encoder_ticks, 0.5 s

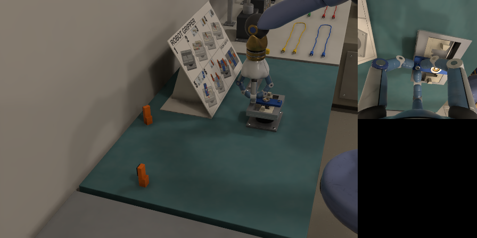R joints 50 30 33 100 -20 56 -169, 480 -200 76, -1 0 -100, -94 35 1, 17, tips 0 -16 133, 14 8 132, -14 8 132. Torso joints 527. Camera 235 1071 817, 32 -78 -54, -94 -35 -4
2619,2395,2422,3182,1822,2686,124,17,0,-16,133,14,8,132,-14,8,132,527

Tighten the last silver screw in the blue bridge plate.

2569,2375,2351,3187,1874,2670,409,4,0,-10,133,12,7,133,-8,5,132,527
